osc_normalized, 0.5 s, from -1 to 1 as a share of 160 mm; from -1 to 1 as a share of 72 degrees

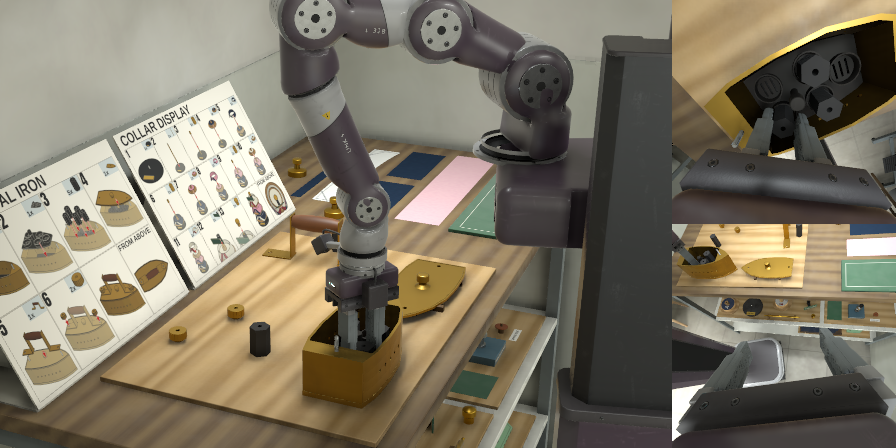R 351 -81 263, -1 68 -73, 100 1 -1, 94. L -20 398 74, 0 -1 -100, 61 -79 0, 32. Base. Camera -1384 240 818, 92 13 -37, 14 -99 1

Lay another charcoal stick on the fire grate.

[-0.001, -0.002, 0.000, 0.000, 0.000, 0.000, -1.00, 0.085, 0.214, 0.247, 0.016, -0.011, 0.021, 0.32, 0.000, 0.000, 0.000]
